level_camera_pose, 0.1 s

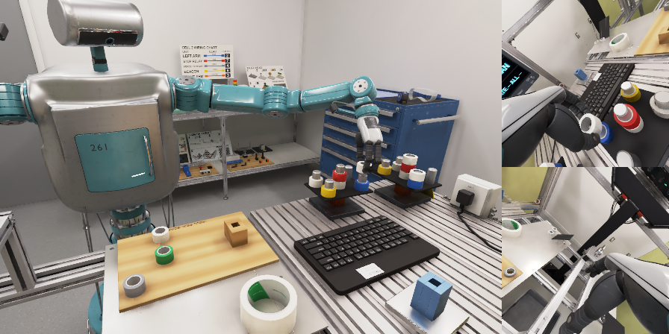R -436 113 399, 0 100 0, 43 0 -90, 96, tips 15 -12 123, 21 106 124, 4 106 125. L 324 306 755, 0 100 0, -8 0 100, 33, tips 15 -22 124, 23 -70 125, 6 -70 126. Camera 453, 0 38 92, 100 0 0
R391528350500600500543500410096t500500500i500500500m500500500 L581577439500600500492500600033t500500500i500500500m500500500

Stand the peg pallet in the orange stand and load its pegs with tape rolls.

L581577439500600500492500600018t501486497i499506499m500508498
